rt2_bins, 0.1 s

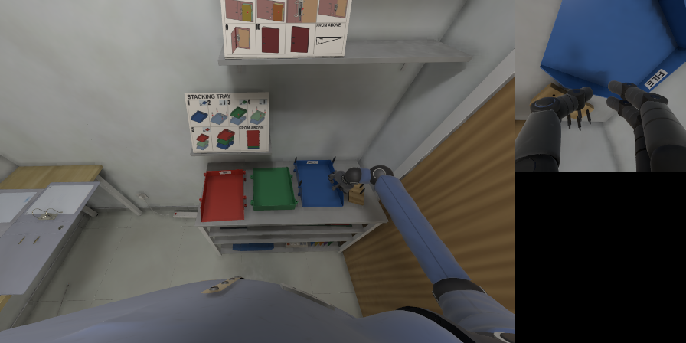R 792 -379 129, 47 -7 -88, 70 63 33, 24, tips 0 -24 177, 15 22 178, -15 22 178. Base. Camera 131 4 980, 62 10 -78, 15 -99 0

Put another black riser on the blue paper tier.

0 129 110 126 127 128 124 215 128 128 128 128 128 128 128 128 128 128 128 128
